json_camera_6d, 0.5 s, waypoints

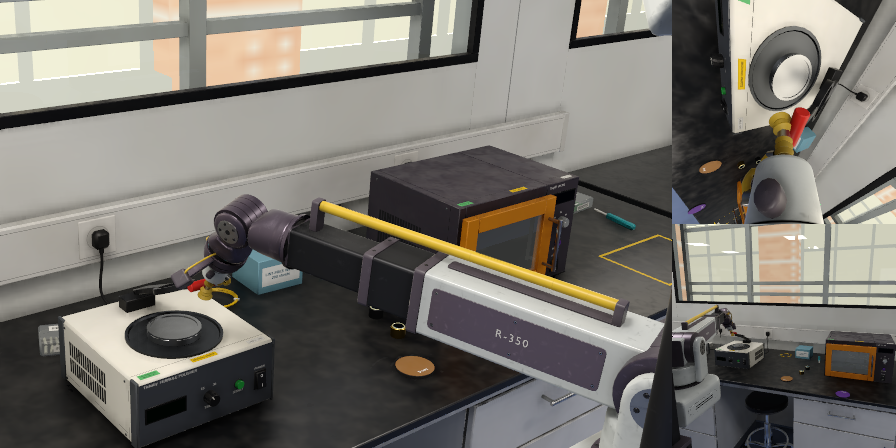R -218 114 1607, -39 61 69, -80 -59 7, 40. Camera 954, 6 -93 -37
{"arm": {"position": [-0.218, 0.114, 1.607], "rotation": [-0.446, 0.526, -0.724, -0.804, -0.591, 0.066], "gripper": 0.040}}

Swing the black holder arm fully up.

{"arm": {"position": [-0.268, -0.001, 1.632], "rotation": [-0.412, 0.449, -0.793, -0.872, -0.448, 0.199], "gripper": 0.040}}
